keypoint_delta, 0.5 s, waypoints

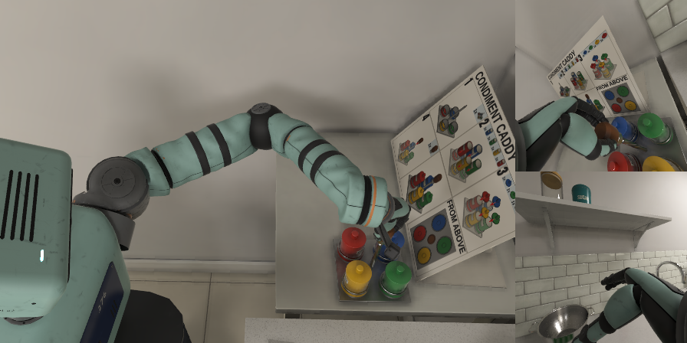R 70 527 -28, 74 51 44, 65 -37 -67, 81, tips 13 -10 103, 18 89 104, 3 89 105. L 232 704 424, 0 100 1, -79 0 -61, 23, tips 13 -21 104, 19 -57 105, 4 -57 105. Base. Camera 874, -1 77 63, 100 2 0

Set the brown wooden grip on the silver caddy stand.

R500500500 L500504502512499507489499490t502471489i498515495m500514494 B500500500
